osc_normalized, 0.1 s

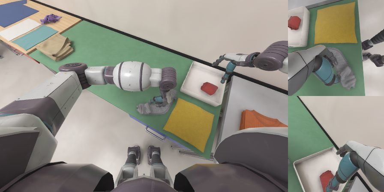R 535 -481 1026, 0 0 -100, 100 1 0, 119, tips 21 -14 152, 30 128 154, 6 130 155. L 371 -72 892, -2 60 -80, -3 80 60, 40, tips 21 -28 153, 30 -88 154, 6 -88 155. Base. Head 0 63. Camera 110 1 1514, 46 0 -89, 0 -100 0

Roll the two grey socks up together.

[0.000, 0.000, 0.000, 0.000, 0.000, 0.000, -1.00, 0.000, 0.000, 0.000, 0.000, 0.000, 0.000, 0.000, 0.000, 0.000, 0.001, 0.002, 0.021, -0.106, 0.000, -0.002, 0.33, 0.000, 0.000, 0.000, 0.000, 0.000, 0.000, 0.000, 0.000, 0.000, 0.000, 0.000, 0.000, 0.000, 0.000]
